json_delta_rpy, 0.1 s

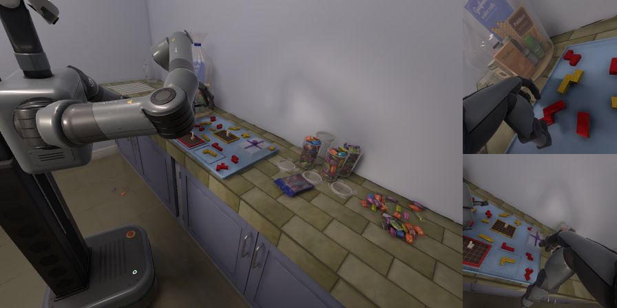R 506 -7 1042, 0 0 -100, 100 0 0, 96, tips 17 -13 122, 29 106 124, 6 107 125, -18 107 121. L 602 371 791, -2 1 -100, -24 -97 -1, 28, tips 17 -16 108, 27 -77 109, 6 -43 74, -13 -40 67. Base. Camera 258 -792 1345, 41 74 -54, 90 -44 8

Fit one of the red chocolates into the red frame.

{"left": {"grip": 0.30}}
